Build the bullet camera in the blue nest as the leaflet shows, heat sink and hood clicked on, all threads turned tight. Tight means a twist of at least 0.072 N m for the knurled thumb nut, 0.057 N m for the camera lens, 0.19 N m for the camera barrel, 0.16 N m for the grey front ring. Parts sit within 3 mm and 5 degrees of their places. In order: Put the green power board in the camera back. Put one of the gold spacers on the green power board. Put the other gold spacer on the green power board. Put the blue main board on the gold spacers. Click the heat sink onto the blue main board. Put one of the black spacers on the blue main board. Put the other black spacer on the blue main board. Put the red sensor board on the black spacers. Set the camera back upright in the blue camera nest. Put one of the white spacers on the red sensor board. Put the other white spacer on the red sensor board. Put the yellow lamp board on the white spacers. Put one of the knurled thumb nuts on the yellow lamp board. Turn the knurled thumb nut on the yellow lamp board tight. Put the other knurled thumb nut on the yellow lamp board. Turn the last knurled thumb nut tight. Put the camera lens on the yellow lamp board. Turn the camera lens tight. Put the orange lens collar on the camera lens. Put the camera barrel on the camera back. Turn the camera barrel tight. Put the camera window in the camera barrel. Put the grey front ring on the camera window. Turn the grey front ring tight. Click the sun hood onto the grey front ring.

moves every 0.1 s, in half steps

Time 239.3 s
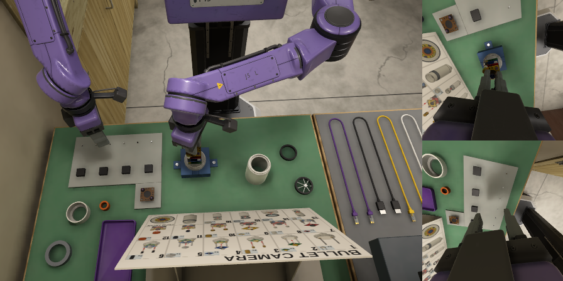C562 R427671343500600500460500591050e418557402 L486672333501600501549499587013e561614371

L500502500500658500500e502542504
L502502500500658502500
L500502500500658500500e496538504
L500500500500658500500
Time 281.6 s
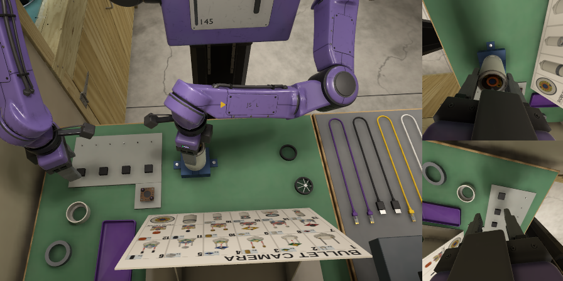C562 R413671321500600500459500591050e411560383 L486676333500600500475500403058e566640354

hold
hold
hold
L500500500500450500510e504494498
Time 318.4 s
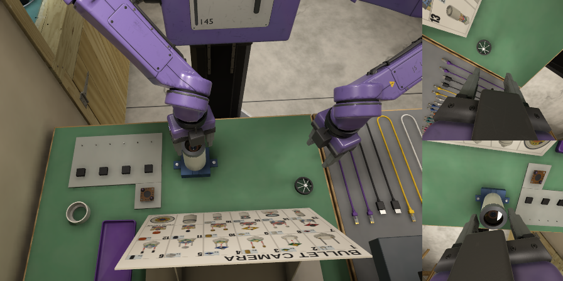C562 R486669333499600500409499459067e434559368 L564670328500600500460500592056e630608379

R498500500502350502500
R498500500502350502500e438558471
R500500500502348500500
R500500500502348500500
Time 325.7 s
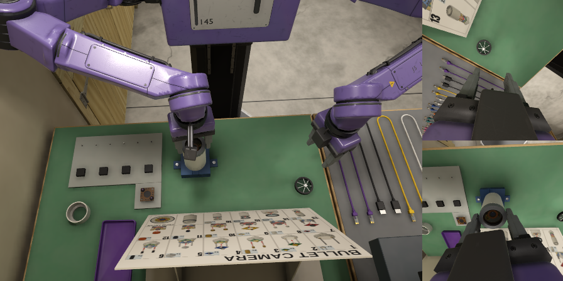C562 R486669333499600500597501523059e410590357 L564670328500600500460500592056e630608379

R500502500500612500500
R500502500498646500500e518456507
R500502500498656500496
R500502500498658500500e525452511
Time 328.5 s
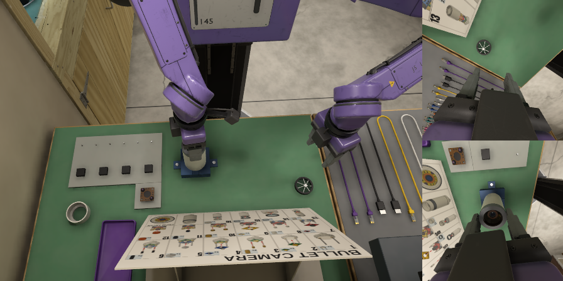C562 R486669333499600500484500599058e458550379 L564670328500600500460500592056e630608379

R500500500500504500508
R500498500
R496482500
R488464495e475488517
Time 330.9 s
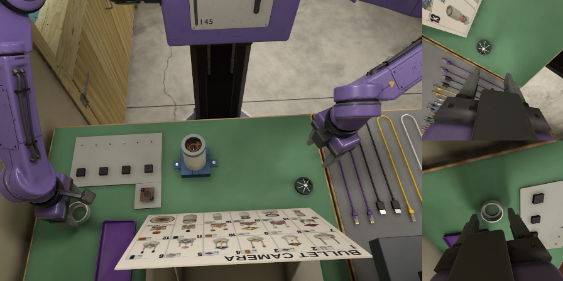C562 R411689300500600500496500600066e417576361 L564670328500600500460500592056e630608379

hold
hold
R502522498e494516492
R502542498
R502546498
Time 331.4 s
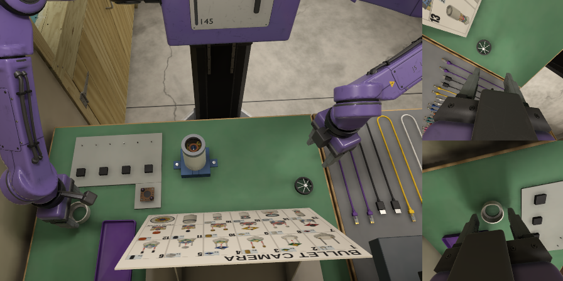C562 R411690299500600500496500600066e417578360 L564670328500600500460500592056e630608379

R500534500
hold
hold
hold
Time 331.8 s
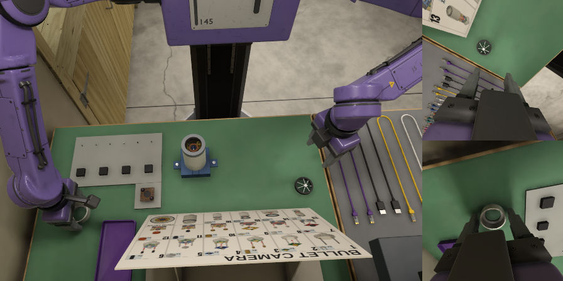C562 R411695299500600500496500600066e417581358 L564671328500600500460500592056e630608379

R500500500500500498479
hold
hold
R500502500500500500500
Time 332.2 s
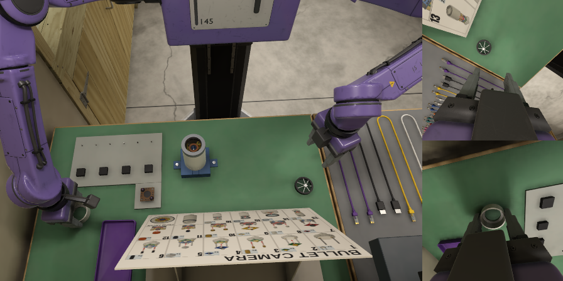C562 R411695299500600500496500600053e416581358 L564670328500600500460500592056e630608379

hold
R500502500500500500490
R500502500500500500500
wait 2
R500492500
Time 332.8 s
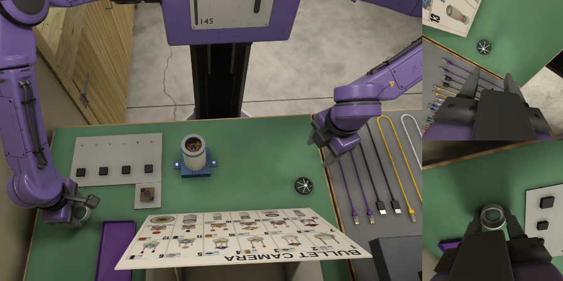C562 R411695299500600500496500600053e416581358 L564670328500600500460500592056e630608379

R502482502
R508464504
R520450509500496500500
R547444522500492500500
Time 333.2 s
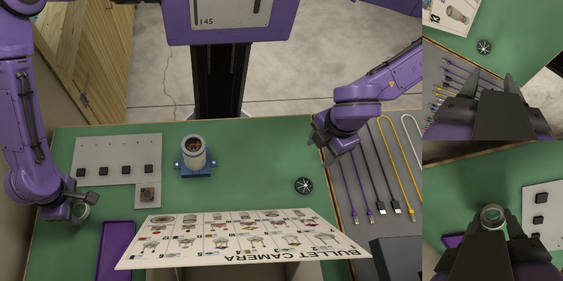C562 R413690300500600499495501600053e417577360 L564670328500600500460500592056e630608379

R576444534500488500500
R603442549502484500500e544432534
R621440556502480500500e550428537
R629438561502478500500e554430543
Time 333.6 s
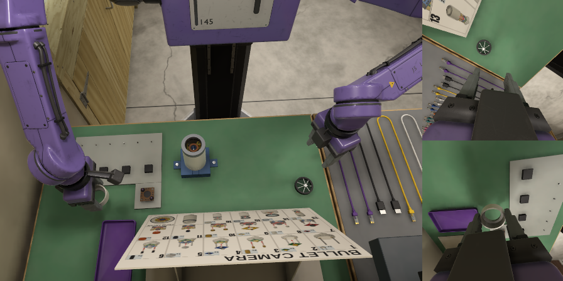C562 R427682306500600499488501599053e423567365 L564671328500600500460500592056e630608379

R633436563500478500500e556432545
R635436563500480500500e559438547
R635436563502480500500
R635438563502478500500
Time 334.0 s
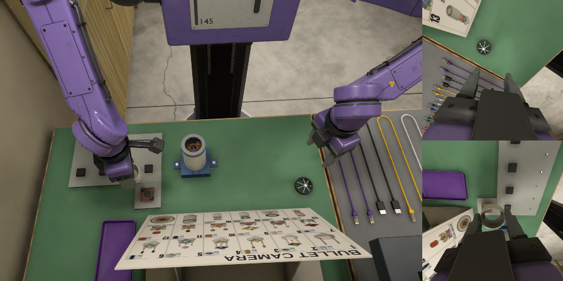C562 R451670317499600499475501597053e433556372 L564670328500600500460500592056e630608379

R635438563502478498500
R637444563502478498500
R635452563502478498500e548472540
R627468557502480498500e546482528
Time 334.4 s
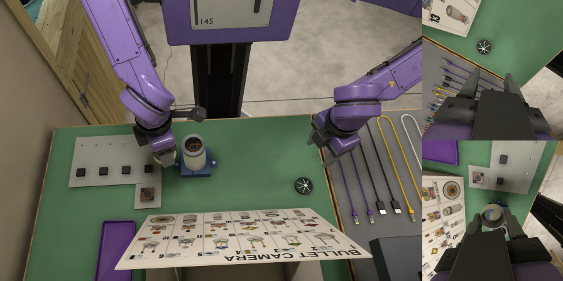C562 R472661327500600500463500593053e443549380 L564671328500600500460500592056e630608379

R611484550502482498500e543490518
R582498538500486498500e536496506
R555508525e526502499
R531508514
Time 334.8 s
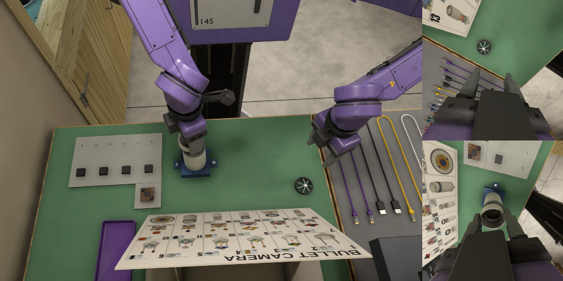C562 R485661333500600499456500590053e449548383 L564671328500600500460500592056e630608379

hold
R504502502
hold
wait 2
R500508500500498502500
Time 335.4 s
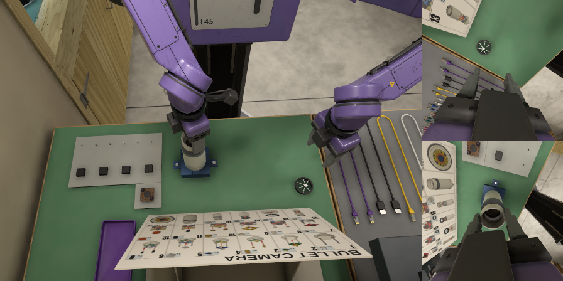C562 R486661334500600500456501590053e450548382 L564670328500600500460500592056e630608379

R500514500
R500518500
R500516500
R500512500
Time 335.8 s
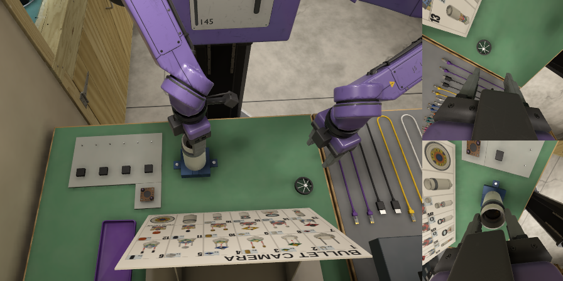C562 R486664333500600500455500589053e451549381 L564671328500600500460500592056e630608379

R500512500
R500512500
R500516500
R500516500
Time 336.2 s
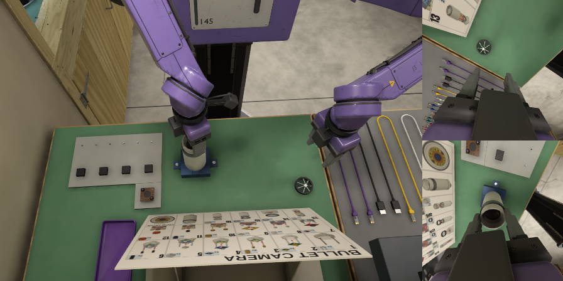C562 R486665333499600499455500589053e452549380 L564670328500600500460500592056e630608379

R498520500
R498522500
R500522500
hold
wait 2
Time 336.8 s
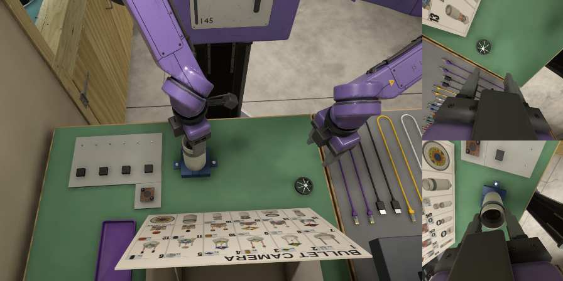C562 R486665334499600499455501589053e452550380 L564670328500600499460500592056e630608379

R500510500
R500500500
R500498500
R500496500
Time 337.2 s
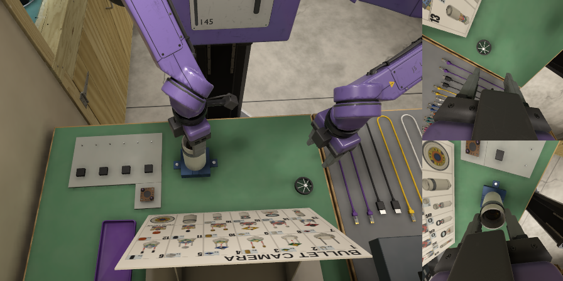C562 R486665333499600500455500589053e452550380 L564671328500600500460500592056e630608379

R500494500
hold
hold
R500498500
hold
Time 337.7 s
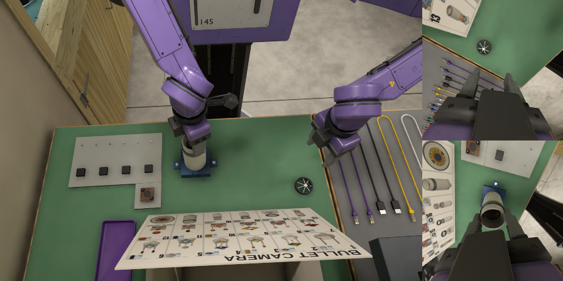C562 R486665333500600500455500589053e452549380 L564670328500600500460500592056e630608379

hold
R500500500
R500502502500500500510
R500502502500500500508
hold
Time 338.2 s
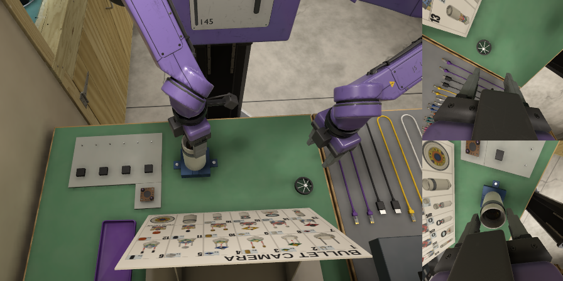C562 R486665334500600500455500589061e452549380 L564670328500600500460500592056e630608379

hold
R500498500
R498480500
R496462498500500500519
R484456495
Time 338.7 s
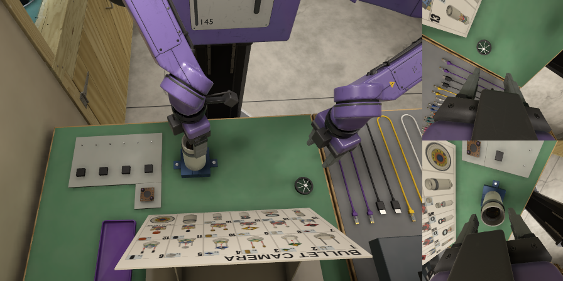C562 R486663333500600500455500590069e451549382 L564671328500600500460500592056e630608379

R467462490e461492516
R435474481
R406482471
R382486464
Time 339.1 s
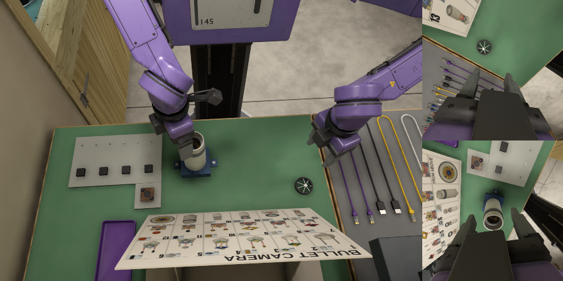C562 R476657330500600500455500590080e444547384 L564671328500600500460500592056e630608379

R370488463
R368488463e422510506
R376488464e426514506
R394490469e440514505
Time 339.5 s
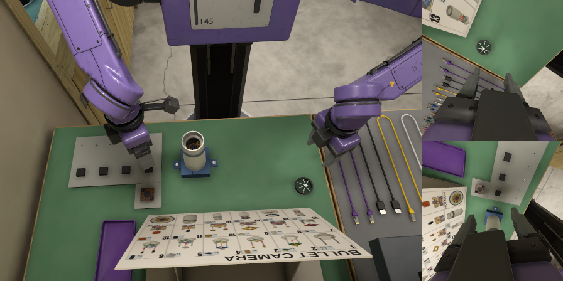C562 R458656325500600500455500589080e431549385 L564670328500600500460500592056e630608379

R419494474
R449496485
hold
hold
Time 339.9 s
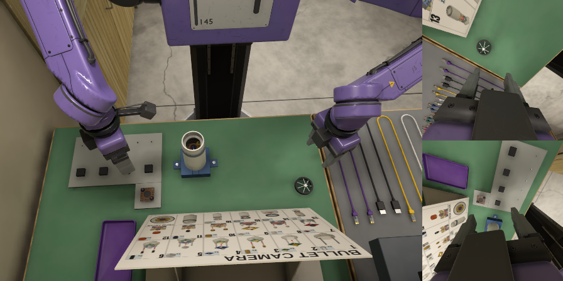C562 R447655321500600500455500589080e426550386 L564670328500600500460500592056e630608379

hold
hold
hold
hold
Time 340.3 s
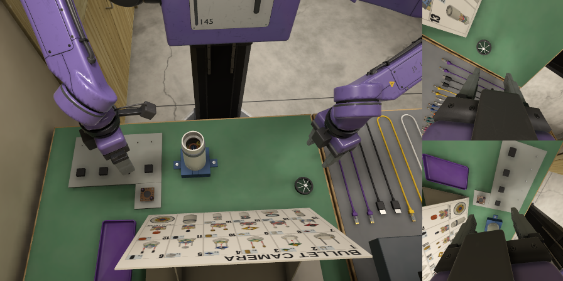C562 R447655321500600500455500589080e426550386 L564670328500600500460500592056e630608379

hold
hold
hold
hold
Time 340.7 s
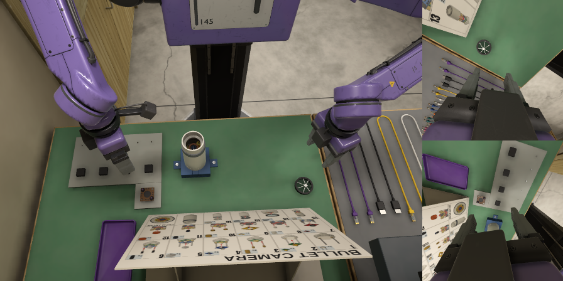C562 R447655321499600500455500589080e426550386 L564670328500600500460500592056e630608379

done
